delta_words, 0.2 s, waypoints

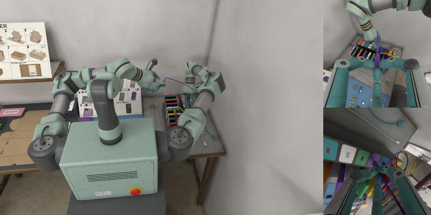R 182 828 962, 3 92 -38, 5 -38 -92, 0, tips 0 -4 145, 9 5 148, -6 5 148. L 7 605 865, 68 62 39, 70 -39 -60, 9, tips 0 14 133, 13 -8 132, -8 -4 130. Base. Camera 1002, 1 66 75, 100 -2 0

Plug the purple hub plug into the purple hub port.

R right 1 down 12 tipaway 0 open 1t500507496i485491491m514491491 L right 0 close 9t500497498i497504497m500500500 B500500500
